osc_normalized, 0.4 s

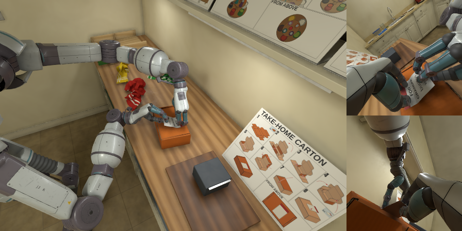R 718 -14 972, 85 -34 -40, 37 -15 92, 0, tips 21 46 153, 30 64 154, 6 68 155. L 793 -18 955, 0 0 -100, -3 100 0, 24, tips 22 -35 153, 30 -80 155, 6 -80 154. Base. Camera 594 -669 1659, 18 69 -70, 97 -23 2

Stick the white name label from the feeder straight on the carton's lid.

[0.006, -0.001, 0.018, 0.000, 0.000, 0.000, 0.71, 0.002, -0.076, 0.001, 0.001, 0.083, -0.001, 0.000, 0.059, -0.001, 0.001, 0.003, -0.002, 0.000, 0.000, 0.000, 0.60, 0.000, 0.000, 0.000, 0.000, 0.000, 0.000, 0.000, 0.000, 0.000, 0.000, 0.000, 0.000]
